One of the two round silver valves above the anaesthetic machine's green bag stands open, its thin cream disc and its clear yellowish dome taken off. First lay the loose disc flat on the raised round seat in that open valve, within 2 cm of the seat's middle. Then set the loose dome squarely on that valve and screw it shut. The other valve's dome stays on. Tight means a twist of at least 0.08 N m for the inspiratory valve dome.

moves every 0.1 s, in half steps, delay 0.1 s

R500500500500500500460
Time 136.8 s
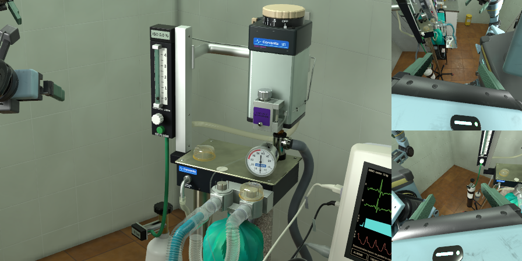C521 R426595541512546588599492491110e387637471 L375586652551545426415512449110e330630723

R513504506498504501460
R534512514496512505460
R561522523494520506460
R582528530492528510460
R591532533490532511460
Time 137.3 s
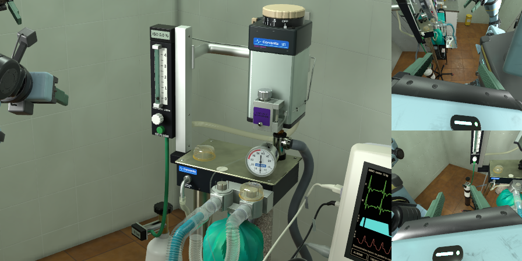C521 R437599545521551584597497478047e388633471 L375586652551545426415512449110e330630723

R595534536492534510463e526468505
R596534534492534510500
R595534533490534511500
R595534533489534509500
R594532534491534508500e561472523
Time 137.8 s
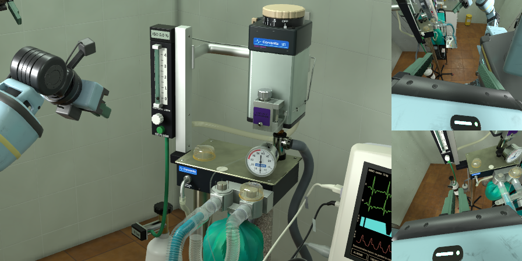C521 R462609554539561569586502450010e397623473 L375586652551545426415512449110e330630723

R596532534492534510500
R595532533492534510500
R594534531490534511500
R593534532490534511500
R592536530492536510500
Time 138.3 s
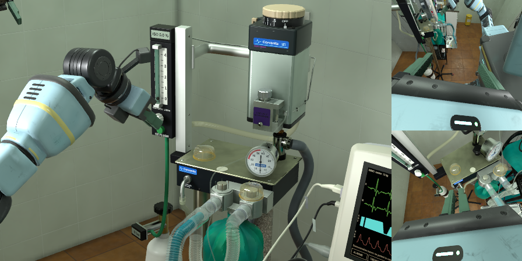C521 R487618563550571550567504426010e419620484 L375586652551545426415512449110e330630723

R588538528492536510500
R582546527490534511500
R576554524489534509500
R564558519491530508500
R551556513493526507500
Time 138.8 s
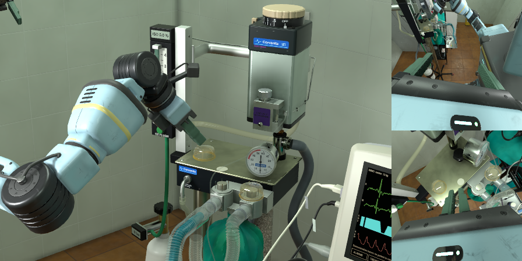C521 R508631570555579527542502409010e438628501 L376586652551545426415512449110e330630723

R535548507494520506500e517510524
R521536504496514505500
R511520503498508501500
hold
hold
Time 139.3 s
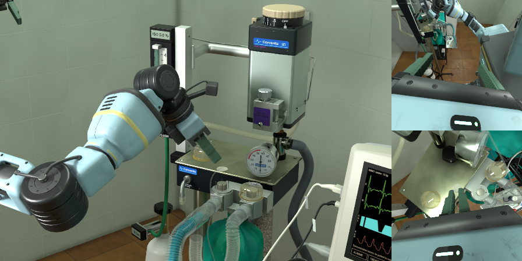C521 R513640572555581519532500405010e441630506 L375586652551545426415512449110e330630723

hold
hold
R503500501
R510502501
R520506502
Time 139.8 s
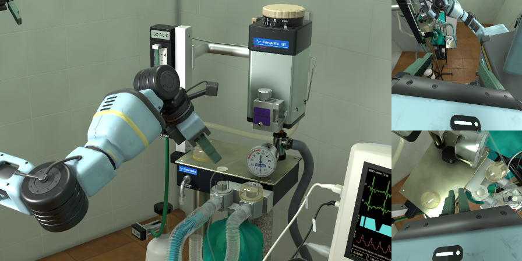C521 R514640572555581519532500405010e442630506 L375586652551545426415512449110e330630723

R524508504
R523510507
R517512504
R510514501
R503512501
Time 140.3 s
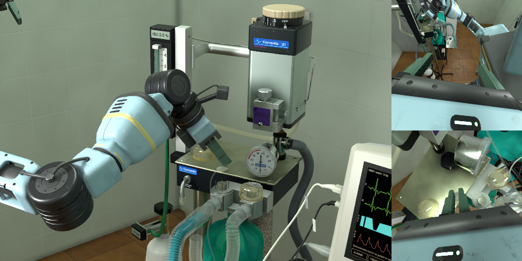C521 R519643572555581519532500405010e443631509 L375586652551545426415512449110e330630723

R500508500
R500506500
R500506500
hold
R500502500
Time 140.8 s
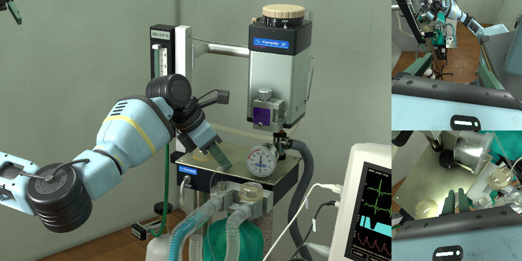C521 R519644572555581519532500405010e443632508 L375586652551545426415512449110e330630723

hold
hold
R500502500
R500504500
hold
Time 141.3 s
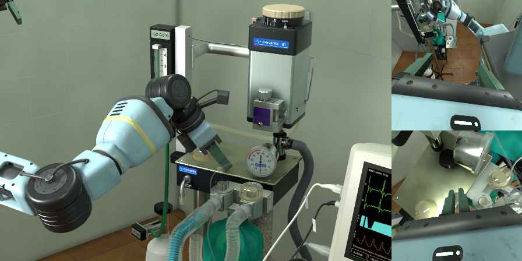C521 R519644572556581519532500405010e443632508 L375586652551545426415512449110e330630723

R500506500
hold
hold
R494506501
R484506505
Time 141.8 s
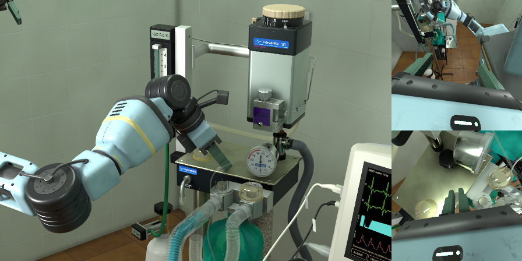C521 R519644573556581519532500405010e442632508 L375586652551544426415512449110e330630723

R473506510
R463506516
R455508518
R452506520
R451508523
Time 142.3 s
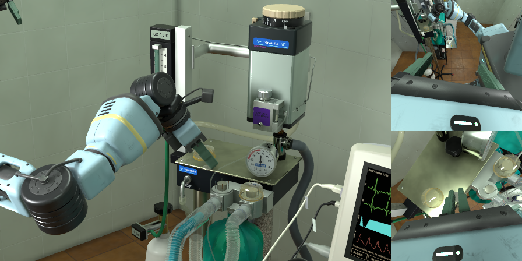C521 R509644576556581519532500405010e441631505 L375586652551544426415512449110e330630723

R452508525
R455508523
R460506522
R468506520
R474506516
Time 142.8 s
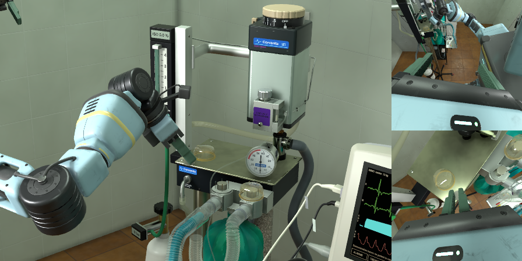C521 R498644582556581519532500405010e441631505 L375586652551545426415512449110e330630723

R483506511
hold
hold
hold
R495506503
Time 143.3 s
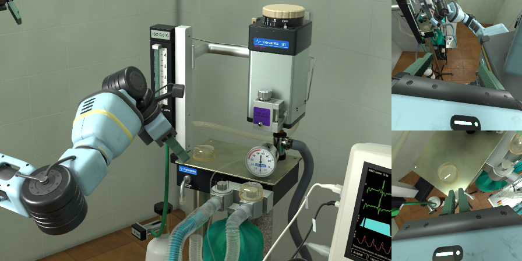C521 R496644583556581519532500405010e441631506 L375586652551545426415512449110e330630723

R489506505
R484506505
R486506504
R490506504
R495506503
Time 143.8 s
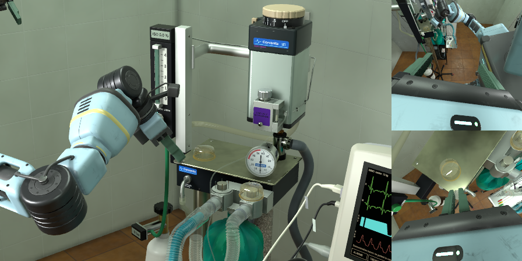C521 R493644584556581519532500405010e441631505 L375586652551545426415512449110e330630723

R497500502
R498496501
R500494500
R500492500500500500523
R500494500
